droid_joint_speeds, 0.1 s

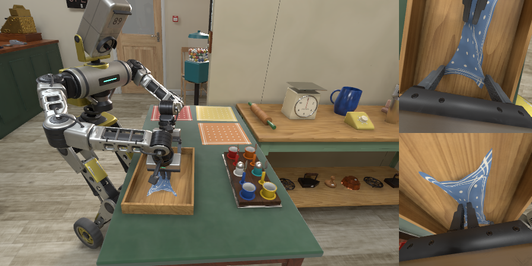R joints 79 33 -84 62 106 -86 -90, 527 -170 23, -19 36 -91, -89 -46 0, 8. L joints 57 6 -60 88 53 -93 4, 457 -68 21, 14 -27 -95, -89 -46 0, 92. Torso joints 289. Base. Camera 907 -696 543, -38 80 -46, 89 45 4

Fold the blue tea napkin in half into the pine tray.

[0.00, 0.02, 0.00, 0.03, -0.01, 0.02, 0.00, 0.92, 0.00, 0.00, 0.00, 0.00, 0.00, 0.00, 0.00, 0.16, 0.000, 0.000, 0.000, 0.00]
